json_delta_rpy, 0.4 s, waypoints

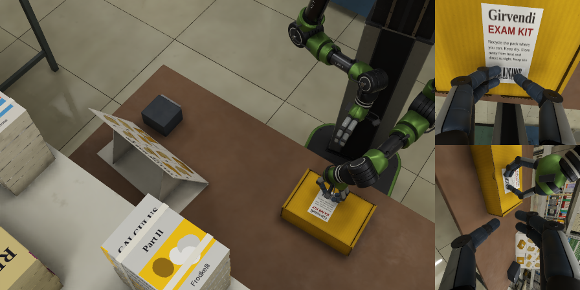R 341 -37 182, 82 -14 -56, 55 -9 83, 25, tips 0 -22 145, 12 21 147, -12 21 147. L 504 -2 97, 1 -1 -100, -12 -99 0, 22, tips 0 19 145, 12 -19 146, -12 -20 146. Base. Camera 1368 53 1730, -45 -26 -85, -45 89 -3

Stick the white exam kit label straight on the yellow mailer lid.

{"right": {"position": {"x": 0.1, "y": 0.1, "z": -0.2}, "grip": 0.39, "thumb": {"thumb_x": 0.0, "thumb_y": -12.9, "thumb_z": 0.0}, "index": {"index_x": 0.0, "index_y": 12.0, "index_z": 0.0}, "middle": {"middle_x": 0.0, "middle_y": 12.0, "middle_z": 0.0}}, "left": {"position": {"x": -0.6, "y": 7.7, "z": 44.8}, "rotation": {"roll": 0.3, "pitch": 0.5, "yaw": -0.1}, "grip": 0.30, "thumb": {"thumb_x": 0.0, "thumb_y": 10.4, "thumb_z": 1.2}, "index": {"index_x": 0.0, "index_y": -9.3, "index_z": 1.2}, "middle": {"middle_x": 0.0, "middle_y": -8.3, "middle_z": 1.2}}, "base": {"forward": 0.1, "left": 0.0, "turn_left": 0.0}}
